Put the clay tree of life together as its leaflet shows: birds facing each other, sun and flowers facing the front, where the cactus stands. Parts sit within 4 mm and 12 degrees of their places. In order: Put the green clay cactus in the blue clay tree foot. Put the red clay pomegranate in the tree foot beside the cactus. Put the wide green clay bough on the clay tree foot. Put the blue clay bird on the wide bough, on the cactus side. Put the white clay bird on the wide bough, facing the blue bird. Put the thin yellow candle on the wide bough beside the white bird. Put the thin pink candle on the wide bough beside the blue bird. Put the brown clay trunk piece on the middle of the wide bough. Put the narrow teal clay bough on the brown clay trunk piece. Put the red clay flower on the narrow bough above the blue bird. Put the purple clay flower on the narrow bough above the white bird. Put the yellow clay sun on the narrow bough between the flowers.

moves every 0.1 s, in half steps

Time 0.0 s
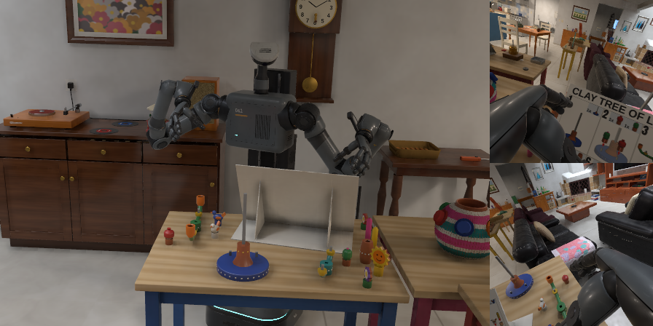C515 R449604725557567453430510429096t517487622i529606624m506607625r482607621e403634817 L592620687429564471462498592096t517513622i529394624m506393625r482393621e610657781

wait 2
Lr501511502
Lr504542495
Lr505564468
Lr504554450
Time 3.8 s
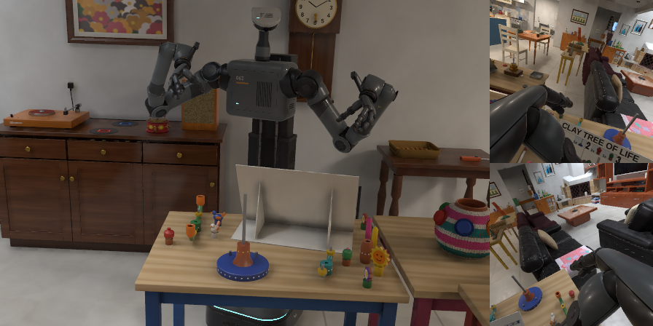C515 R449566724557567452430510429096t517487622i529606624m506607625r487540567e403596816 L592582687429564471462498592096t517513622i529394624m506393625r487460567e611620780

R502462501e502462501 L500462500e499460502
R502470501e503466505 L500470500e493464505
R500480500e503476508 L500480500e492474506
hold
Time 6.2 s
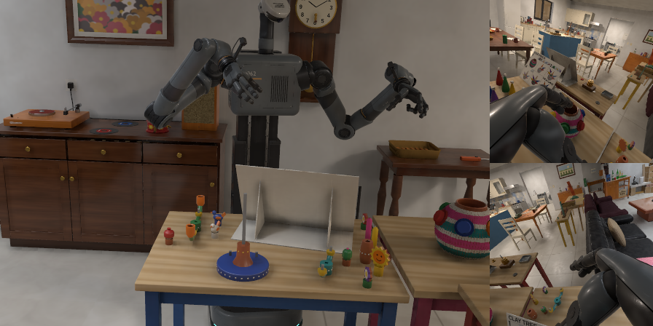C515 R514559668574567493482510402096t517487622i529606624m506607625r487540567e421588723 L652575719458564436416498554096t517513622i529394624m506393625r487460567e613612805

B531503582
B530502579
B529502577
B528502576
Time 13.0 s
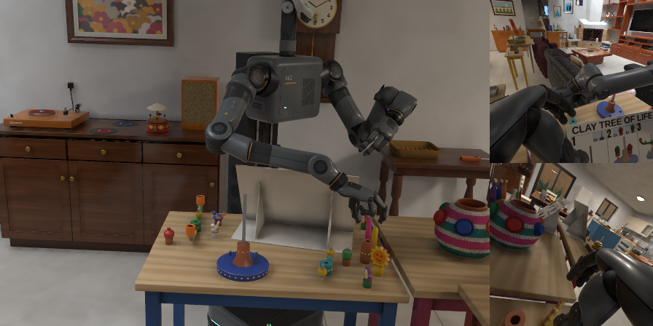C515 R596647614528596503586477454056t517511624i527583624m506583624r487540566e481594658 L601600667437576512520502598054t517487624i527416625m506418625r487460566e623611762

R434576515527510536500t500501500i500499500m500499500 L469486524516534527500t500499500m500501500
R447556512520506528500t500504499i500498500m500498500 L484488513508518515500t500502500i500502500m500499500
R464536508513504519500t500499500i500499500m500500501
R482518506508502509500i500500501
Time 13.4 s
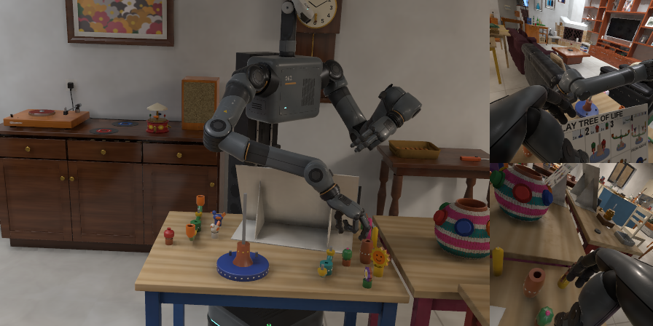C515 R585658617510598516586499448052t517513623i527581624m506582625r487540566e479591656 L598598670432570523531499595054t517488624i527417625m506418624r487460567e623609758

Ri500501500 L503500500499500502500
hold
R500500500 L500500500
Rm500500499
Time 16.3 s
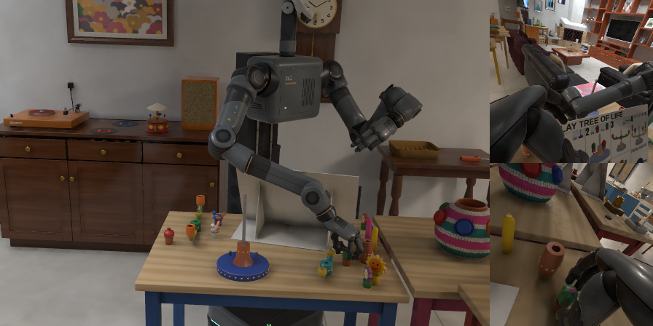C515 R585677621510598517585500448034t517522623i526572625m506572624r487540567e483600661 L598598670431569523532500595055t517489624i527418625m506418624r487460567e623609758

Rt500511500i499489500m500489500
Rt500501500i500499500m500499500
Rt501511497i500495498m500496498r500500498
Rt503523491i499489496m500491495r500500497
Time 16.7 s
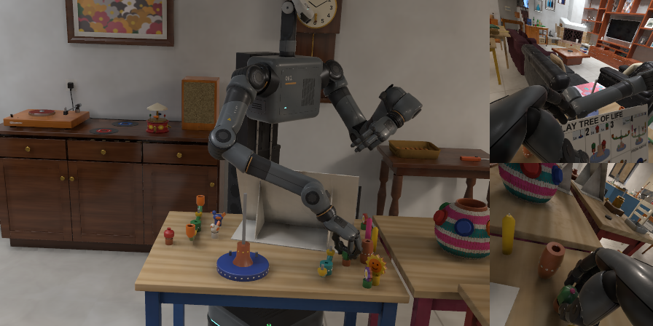C515 R585677621510598517585500448022t517528623i525567624m506566624r487540566e483600661 L598598670431569523532500595055t517489624i527418625m506418624r487460567e623609758

Rt504531488i499484495m500486494
Rt504528489i499484495r500500497
Rt504529488i498482494m500485494r500500497
hold
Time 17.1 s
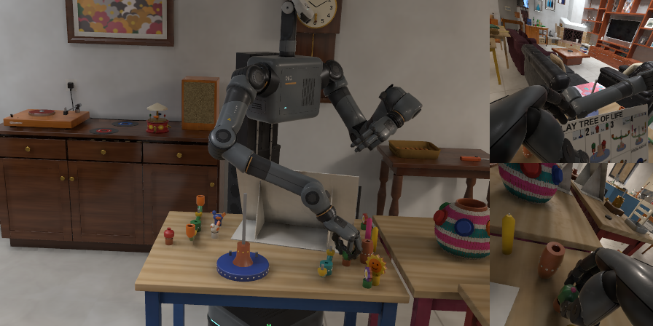C515 R585677621510598516585500448019t516531622i525567624m506566624r487540562e483600661 L598598670431569523532500595055t517489624i527418625m506418624r487460567e623609758

Rr500500497
R500500500
R500498500
R500484500r500501497
R500464500500498500500
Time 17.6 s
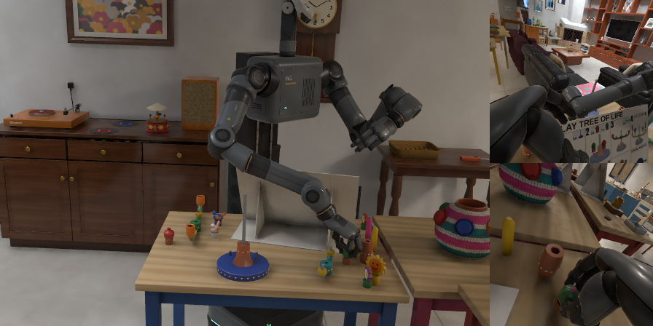C515 R585675621510598517585500448019t516531622i525567624m506565624r487541558e482599661 L598598670431569523532500595055t517489624i527418625m506418624r487460567e623609758

R494436500499484502500
R487416500499466502500
R469412497500452500500m500484493r500502499
R449418498502446501500
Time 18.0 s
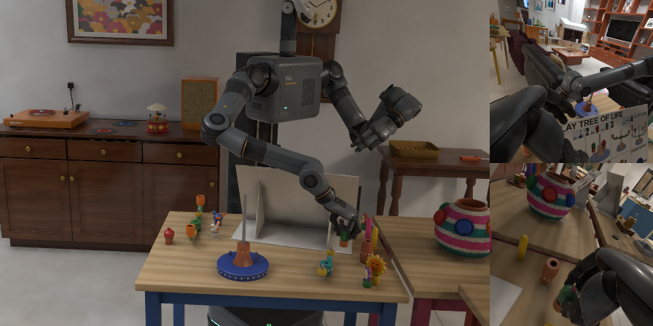C515 R580658620505598518596500472019t516531622i525567624m506565624r486542557e477586654 L598598670431569523531500595055t517489624i527418625m506418624r487460567e623609758

R428434498502442501500e465430483
R413450499500442500500e466454497
R402470500503442500500e470470504
R399484497503442500500e478478504
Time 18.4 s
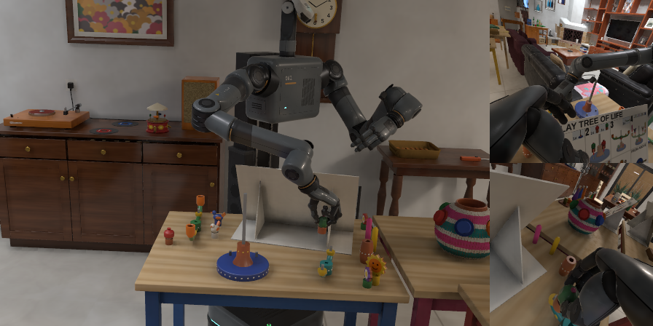C515 R561649620497598518599500513019t516531622i525567624m506565624r486543556e470575652 L598597670431569523532500595055t517489624i527418625m506418624r487460567e623609758

R399496497503442500500
R396504498502440501500
R396510498502442501500
R396516498502442501500
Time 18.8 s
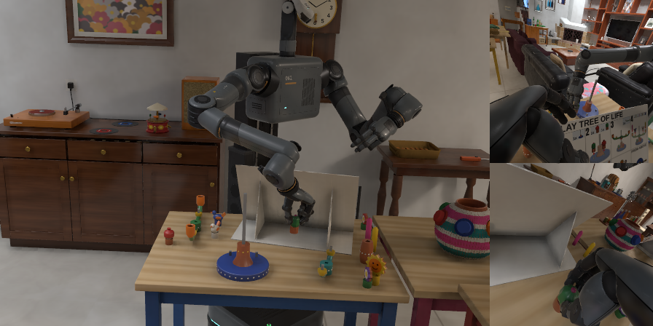C515 R539650620491598516585500553019t516531622i525567624m506565624r486543556e466572654 L598598670431569523531500595055t517489624i527418625m506418624r487460567e623609758

R399524497500442503500
R402532497500442503500
R411542499502444501500
R421548500502448501500
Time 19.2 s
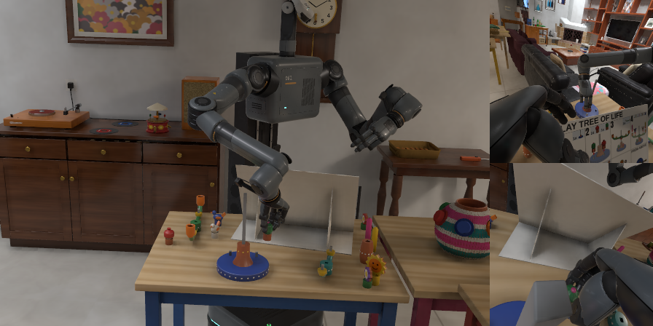C515 R519658619485598511556499583019t516531622i525567624m506565624r486543556e466574654 L598598670431569523531500595055t517489624i527418625m506418624r487460567e623609758

R448546500500460503500
R473538501499472502500t506528489
R489524501499484502500
hold
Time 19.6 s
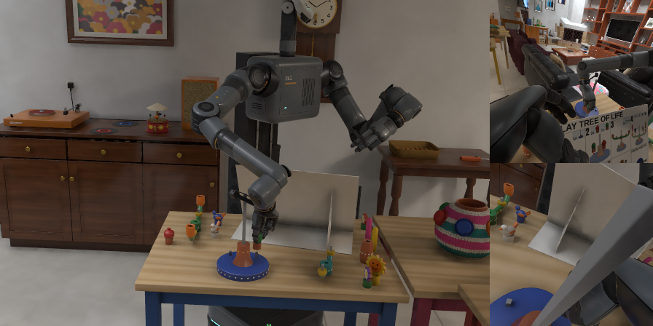C515 R513664619483598508540500591019t517530622i525567624m506565624r486543556e469578654 L598598670431569523531500595055t517489624i527418625m506418624r487460567e623609758

hold
hold
R499502502
R499506502503500500500
R499510502505500497500
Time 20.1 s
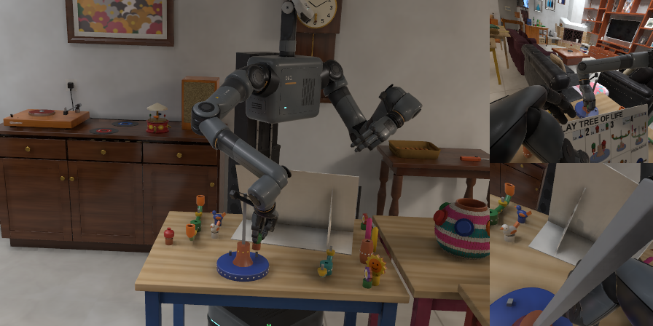C515 R513665619483598508540499591019t518530623i525567624m506565624r486543556e470578654 L598598670431569523531500595055t517489624i527418625m506418624r487460567e623609758

R500510500
R502508501503500497500
R502508501
R500508500501500498500
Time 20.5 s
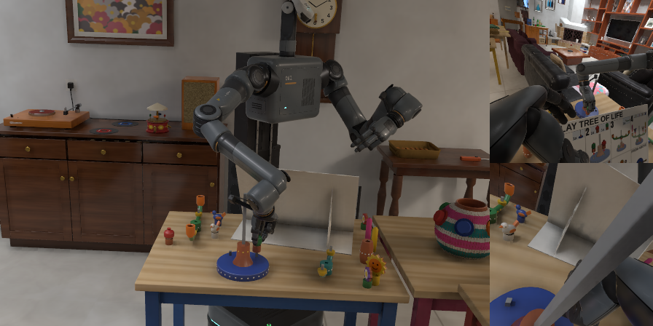C515 R513667620485598511540496591019t518530623i525567624m506565624r486543556e471580654 L598598670431569523531500595055t517489624i527418625m506418624r487460567e623609758

R500510500
R500510500
R500510500e505500497
R499510502t503528489
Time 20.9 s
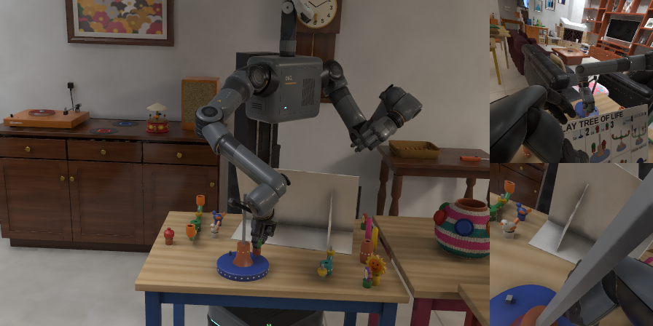C515 R513669619485598511540496591019t518530623i525567624m506565624r486543556e472581654 L598598670431569523531500595055t517489624i527418625m506418624r487460567e623609758

R499508502
R499510502
R500510500
R500506500
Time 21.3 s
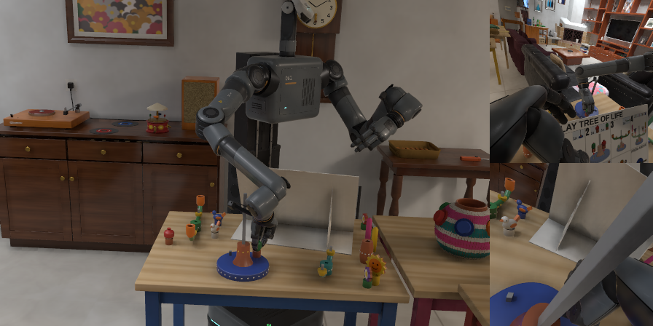C515 R513671619485598511540496591019t517530622i525567624m506565624r486543556e473582654 L598598670431569523531500595055t517489624i527418625m506418624r487460567e623609758

hold
R500500500
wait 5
R499500502t502516495i499490497m500491496
Rt500502500i500499500m500499500
Rt500499500i500501500m500501500
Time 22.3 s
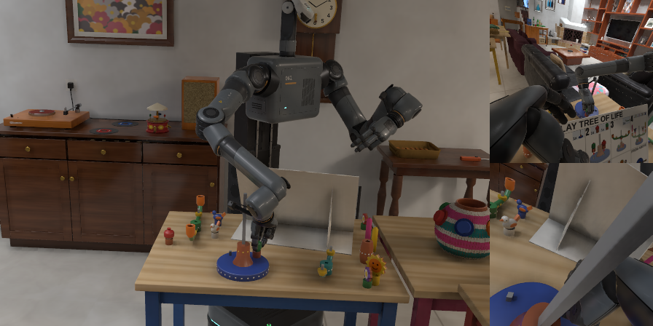C515 R513671620485598511540496591021t516529623i525567624m506565624r486543556e473582654 L598598670431569523532500595055t517489624i527418625m506418624r487460567e623609758

Rt500499500i500502500m500502500
Rt500499500i500502500m500503500
Rt500498500i500502500m500503500
Rt500491500i501507500m500508500r500499503
Rt501490500r500499505
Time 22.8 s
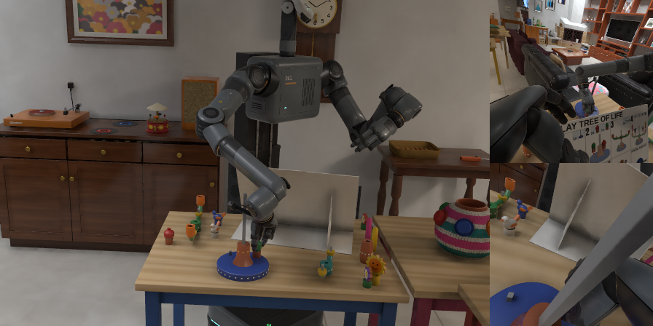C515 R513671620485598511540496591028t516526623i526571624m506570624r486543557e473582654 L598598670431569523532500595055t517489624i527418625m506418624r487460567e623609758

Rt501493500i500504500r500499505
Rr500499505
Rr500499505
Rr500499504
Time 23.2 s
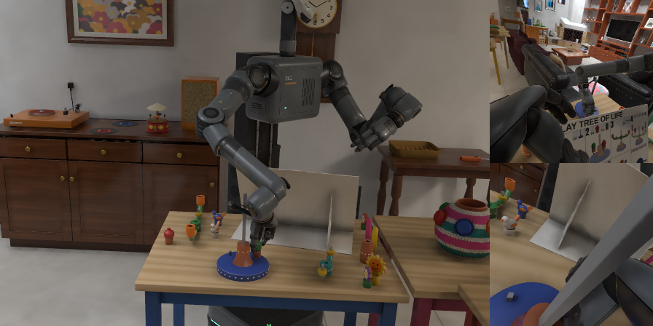C515 R513671620485598511540496591040t517519623i526575624m506575624r487541563e473582654 L598598670431569523532500595055t517489624i527418625m506418624r487460567e623609758

Rr500499503
hold
hold
R507486498r500500501
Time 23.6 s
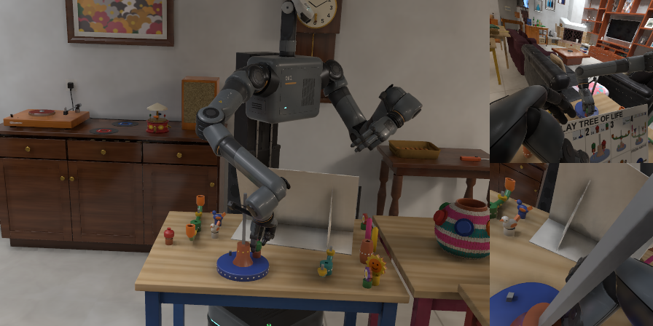C515 R513671620485598511540496591040t517519623i526575624m506575624r487540566e473582654 L598598670431569523532500595055t517489624i527418625m506418624r487460567e623609758

R514468493
R519450490500504500500
R526440488502510501500
R524446484503528505500
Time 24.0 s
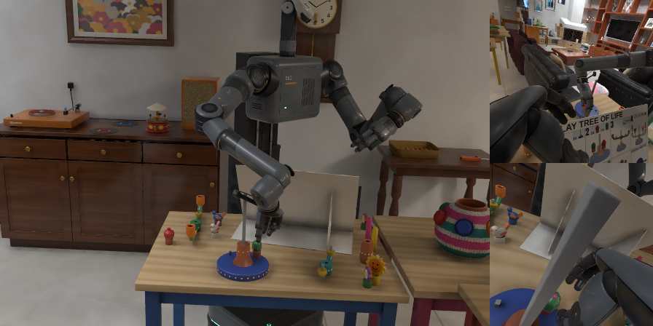C515 R518660617485598512545496589040t517519623i526575624m506575624r487540567e472578652 L598598670431569523532500595055t517489624i527418625m506418624r487460567e623609758

R521456479505544510500
R518470470508552509500
R517480462508554509500
R514490456509556508500
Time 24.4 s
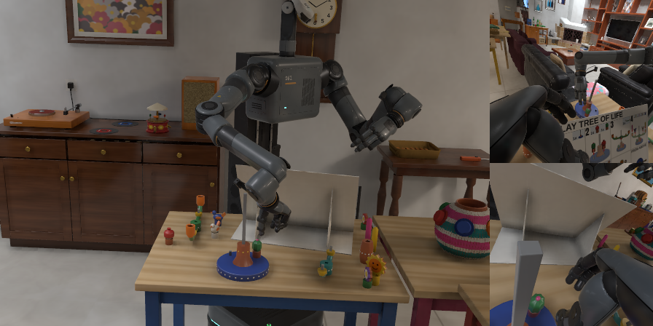C515 R522654611484596523576497565040t517519623i526575624m506575624r487540567e473577651 L598598670431569523531500595055t517489624i527418625m506418624r487460567e623609758

R511498454509556508500
R507504453509554508500
R507506453509554505500
R505510451510554504500e525504493
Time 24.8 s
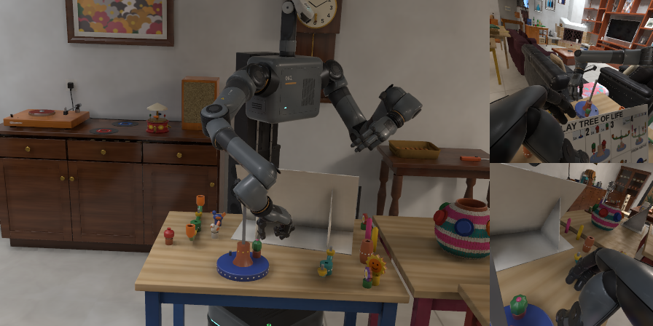C515 R523655601492593536596498528040t517519623i526575624m506575624r487540567e478579650 L598598670431569523531500595055t517489624i527418625m506418624r487460567e623609758

R502512452510554504500e525504493
R502512452510554504500e522506496
R504510453510554501500e520506496
R504508453511554499500
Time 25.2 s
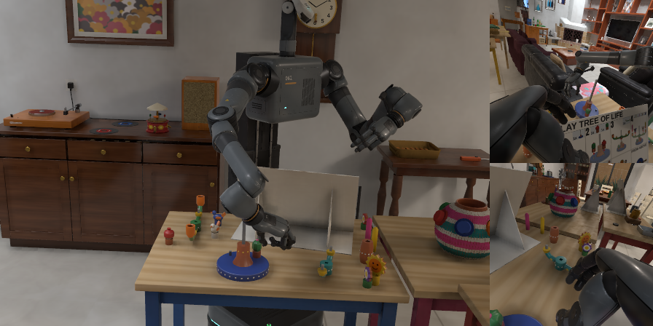C515 R525657591507589544599499488040t517519623i526575624m506575624r487540567e483580648 L598598670431569523531500595055t517489624i527418625m506418624r487460567e623609758

R504508453510554498500
R505506454510554498500
R504500456510554498500
R504496461508546497500
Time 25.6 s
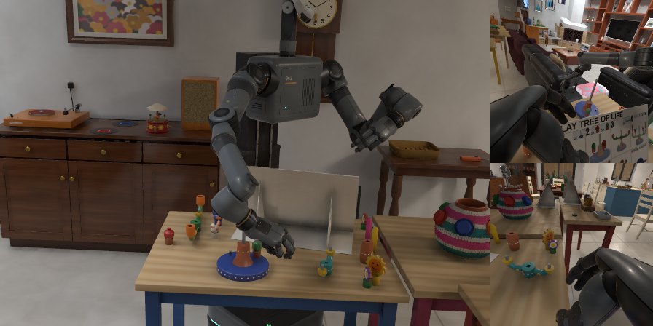C515 R526658581526586545587500451040t517519623i526575624m506575624r487540567e485581648 L598598670431569523531500595055t517489624i527418625m506418624r487460567e623609758

R505494470507538495500
R506496484503522497500
hold
hold
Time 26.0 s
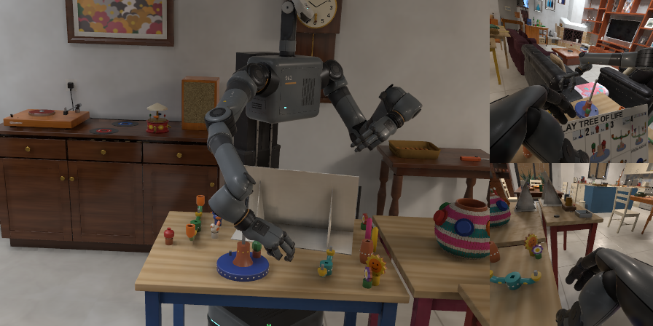C515 R527658578533584543580500439040t517519623i526575624m506575624r487540567e482581650 L598598670431569523532500595055t517489624i527418625m506418624r487460567e623609758

R498500499500500500500
hold
hold
B500500499
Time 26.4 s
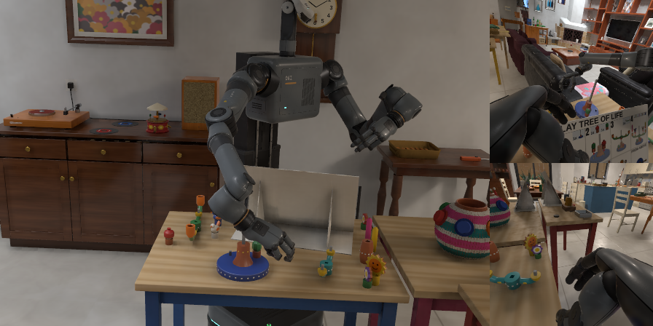C515 R527658578533584543579500439040t517519623i526575624m506575624r487540567e482581649 L598598670431569523532500595055t517489624i527418625m506418624r487460567e623609758

B498500492
B495500480
R496498502 B492500463
L494498500 B489501449
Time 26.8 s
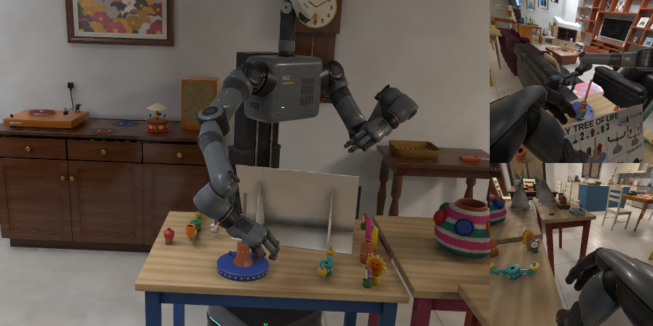C515 R513657581535584541575500434040t517519623i526575624m506575624r487540567e475581654 L590598667433569527538500592055t517489624i527418625m506418624r487460567e622609755

R492500501 L492498501 B486501438
B484501432
B483501429
L502500501 B483501426
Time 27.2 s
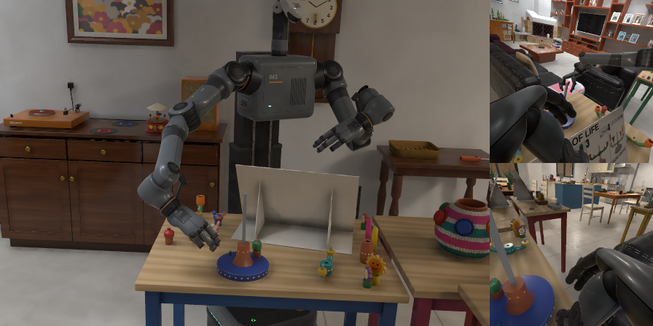C515 R471658594543584532560500420040t517519623i526575624m506575624r487540567e451581672 L564598663440569541556500583055t517489624i527418625m506418624r487460567e614609743

R500498503 B483501428
B484501432
B486501441
R503498500 B488501451
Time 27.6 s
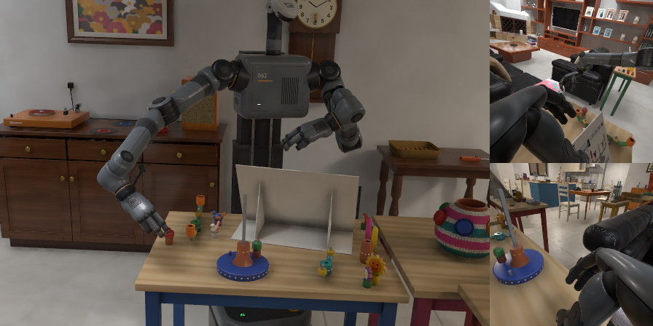C515 R435658615549584523543500410040t517519623i526575624m506575624r487540567e429581696 L540598664449569551571500570055t517489624i527418625m506418624r487460567e604609732

L506500500 B491500465
R505500497 B495500479
R505500497
R507500495 L505502497
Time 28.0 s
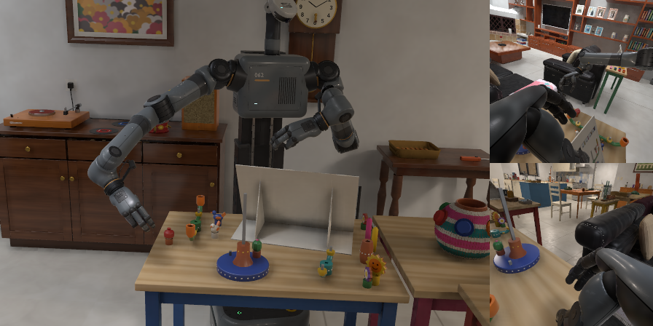C515 R427657622550584520538500408040t517519623i526575624m506575624r487540567e423581706 L534598666452569554575500566055t517489624i527418625m506418624r487460567e600609729

hold
R500500500
hold
hold
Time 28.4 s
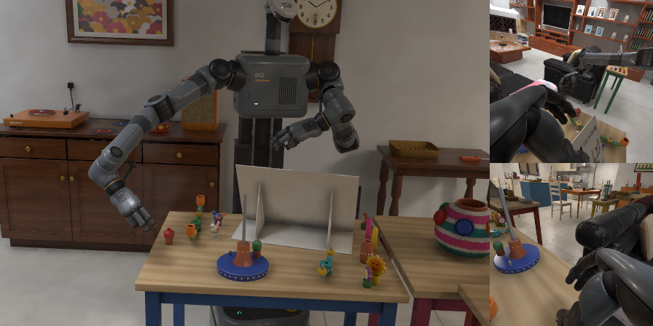C515 R427657621550584521539500408040t517519623i526575624m506575624r487540567e424581706 L534598665452569554575500566055t517489624i527418625m506418624r487460567e600609729

hold
hold
R496502510496508510500 L506508490500496500500
R498504524493516520500t500499500i500501500m500501500 L510516479498492499500
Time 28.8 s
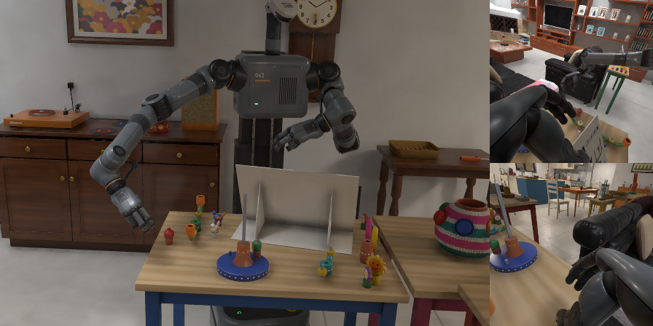C515 R426658622546587518535500406040t517519623i526575624m506575624r487540567e421581709 L535599663451569553573500568055t517489624i527418625m506418624r487460567e600609730

R496508541491522529500 L514528462497488497500
R492512549491528535500t500498500i500502500m500502500 L523540440495482496500
R493512542492526530500 L528542437495480496500
R495508524494518519500 L522530450495484496500
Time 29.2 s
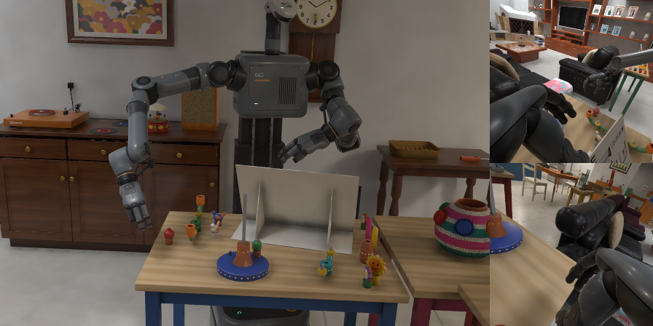C515 R424660631528596505518501402043t517517623i526577624m506577624r487540567e407567725 L539606652447572545565500576055t517489624i527418625m506418624r487460567e601608728

R490508512497514513500 L516522461497488497500
R487506509498512511500 L512518465497490497500
R481506510500512513500 L513518466497490497500
R482504511498512511500t500498500i500501500m500501500 L513518466498490496500
